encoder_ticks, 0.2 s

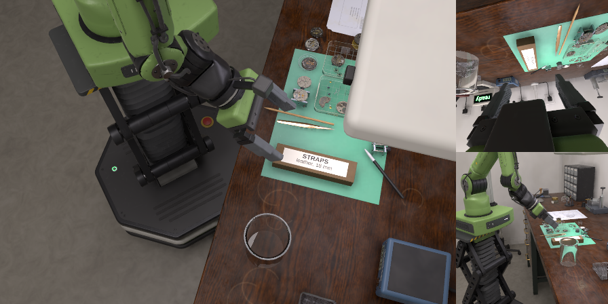R joints 1 42 0 141 -37 -32 122, 395 151 122, 50 50 -70, -71 71 0, 94. Torso joints 331. Camera 682 -88 840, -37 17 -91, 49 87 -3
2064,2523,2050,3656,1626,1685,3436,94,331

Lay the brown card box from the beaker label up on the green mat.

2065,2510,2049,3658,1627,1696,3441,94,331
